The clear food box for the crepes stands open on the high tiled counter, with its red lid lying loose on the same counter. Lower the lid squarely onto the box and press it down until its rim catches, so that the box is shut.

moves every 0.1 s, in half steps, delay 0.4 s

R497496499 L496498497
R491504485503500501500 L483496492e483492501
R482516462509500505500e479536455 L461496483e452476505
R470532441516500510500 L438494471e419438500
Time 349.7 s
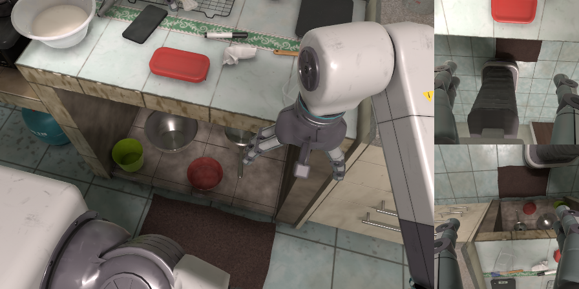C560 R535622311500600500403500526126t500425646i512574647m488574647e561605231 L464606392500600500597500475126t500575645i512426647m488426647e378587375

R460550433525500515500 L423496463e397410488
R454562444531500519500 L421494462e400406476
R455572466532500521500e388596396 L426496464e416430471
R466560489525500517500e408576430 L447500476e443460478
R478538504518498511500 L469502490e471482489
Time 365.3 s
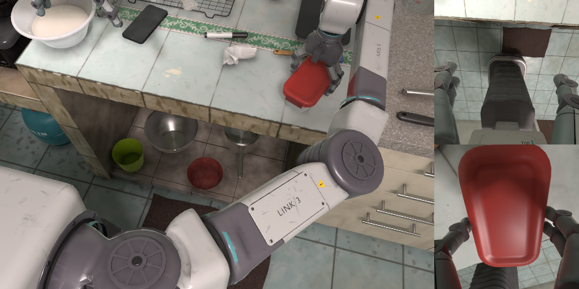C560 R568673400499600500579501439091t500446646i512554647m488554647e551618306 L439606381500600500597500475126t500575645i512426647m488426647e345563369

hold
hold
R497506499
R496514497
R496516497
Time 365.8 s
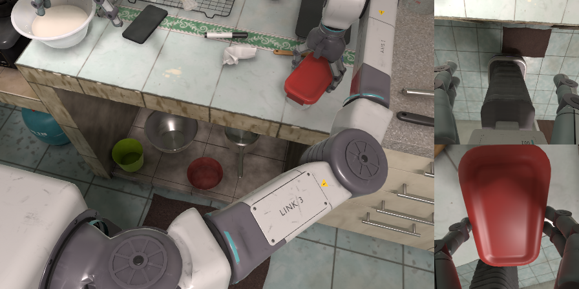C560 R568670399499600501579501439091t500446646i512554647m488554647e552616306 L439606381500600500597500475126t500575645i512426647m488426647e344563369

R496510497
hold
hold
Rt500524499i500481500m500481500
R499496498t500508500i500493500m500494500
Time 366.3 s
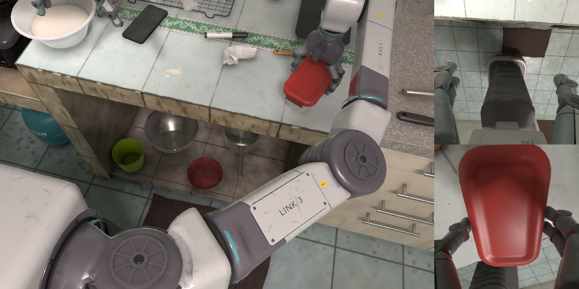C560 R568672399499600500579501439091t500446646i512554647m488554647e551617306 L439606381500600500597500475126t500575645i512426647m488426647e344563369

Rt500499500i500501500m500501500
R497494499t500499500i500501500m500501500
R496488497t500499500i500502500m500502500
R496478497t500499500i500502500m500502500
R496464497t500494500i500506500m500506500
R496450497t500489500i500511500m500511500
R492436493t500487500i500514500m500514500
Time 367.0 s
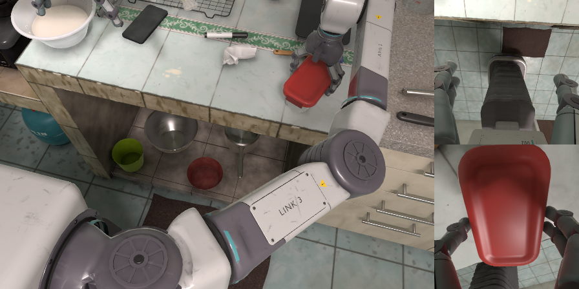C560 R568673399499600500579501439096t500444646i512556647m488556647e551618306 L439606381500600500597500475126t500575645i512426647m488426647e344563369

R489424490t500490501
R482418484t500495501i500506500m500506500
R476418478t500495500
R472428473t500497499i500501500m500501500
R470438474
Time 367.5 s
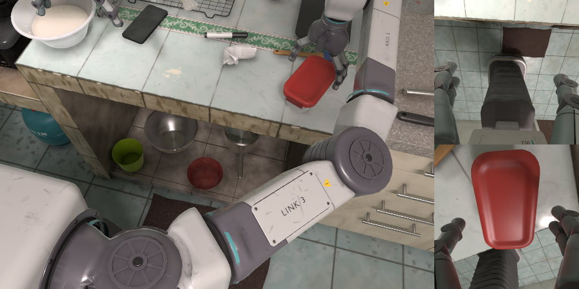C560 R567662399499600501579501439122t500431646i512570647m488570647e552614305 L439606381500600500597500475126t500575645i512426647m488426647e344563369

R470452474
R473462475
R483478483
R492488493
hold
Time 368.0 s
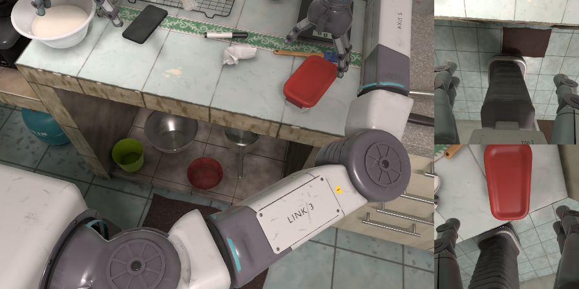C560 R561644393499600501579501439126t500425646i512574647m488574647e555609302 L439606381500600500597500475126t500575645i512426647m488426647e344563369

hold
hold
hold
hold
hold
